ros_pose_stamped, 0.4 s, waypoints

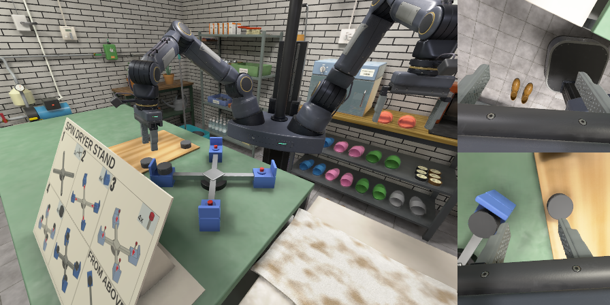R 565 -328 938, 10 -4 -99, -42 -91 0, 61. L 361 383 1067, 0 0 -100, 0 -100 0, 110. Base. Camera 1032 157 1250, -81 -34 -48, -39 92 2
right_pose: {position: {x: 0.5650, y: -0.3281, z: 0.9383}, orientation: {x: 0.976, y: -0.213, z: 0.052, w: 0.010}}
right_gripper: {position: 0.0607}
left_pose: {position: {x: 0.3605, y: 0.3833, z: 1.0675}, orientation: {x: 1.000, y: 0.000, z: -0.001, w: 0.000}}
left_gripper: {position: 0.1100}
base: {forward: 0.0000, left: 0.0000, turn_left: 0.000}

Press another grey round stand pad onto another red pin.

right_pose: {position: {x: 0.5483, y: -0.3741, z: 0.8930}, orientation: {x: 0.990, y: -0.110, z: 0.086, w: 0.011}}
left_pose: {position: {x: 0.3607, y: 0.3830, z: 1.0677}, orientation: {x: 1.000, y: 0.000, z: 0.000, w: 0.000}}
